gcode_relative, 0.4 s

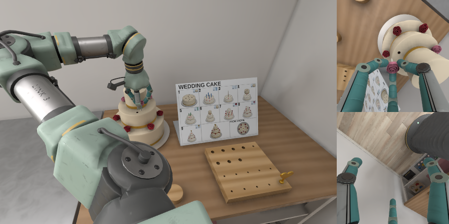R 385 -351 358, 0 0 -100, 0 100 0, 142, tips 0 -82 147, 71 41 147, -71 41 147. L 127 626 253, 4 13 -99, -71 70 7, 24, tips 0 19 147, 17 -10 146, -18 -11 147. Base. Head 70 37. Camera 51 83 611, 27 75 -60, 94 -34 0

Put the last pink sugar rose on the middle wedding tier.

T2 G91 G1 X-10.9 Y12.6 Z-12.1 A0.0 B0.3 C2.7 S8.8
